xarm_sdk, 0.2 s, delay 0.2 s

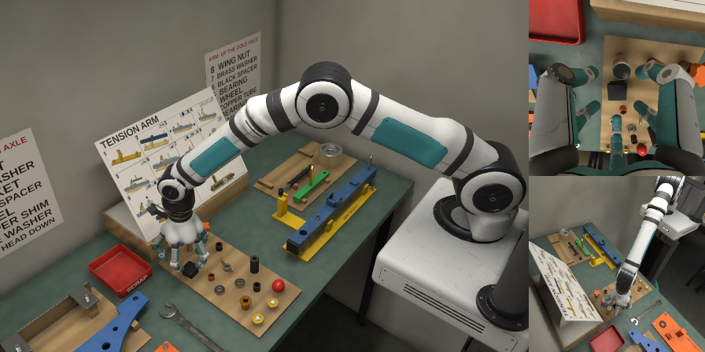R 629 301 67, 0 0 -100, -74 -68 0, 74, tips 0 -55 147, 53 -17 146, 22 30 147, -25 34 147, -35 -11 147. Base. Camera -17 802 953, 49 -62 -61, -78 -63 2
arm.set_servo_cartesian([628.5, 300.6, 66.5, -179.9, -0.3, -47.4])
arm.set_gripper_position(396)
arm.move_thumb(0.0, -55.0, 146.5)
arm.move_index(52.7, -17.3, 146.3)
arm.move_middle(21.8, 30.1, 146.8)
arm.move_ring(-24.9, 34.4, 146.7)
arm.move_little(-35.0, -11.2, 146.6)
base.move(0.0, 0.0, 0.0)

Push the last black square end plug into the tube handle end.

arm.set_servo_cartesian([627.7, 300.9, 33.7, -180.2, 0.2, -46.9])
arm.set_gripper_position(400)
arm.move_index(53.5, -16.9, 146.6)
arm.move_middle(21.1, 30.1, 146.9)
arm.move_ring(-25.0, 34.5, 146.7)
arm.move_little(-35.4, -10.9, 146.7)
base.move(0.0, -0.1, 0.0)
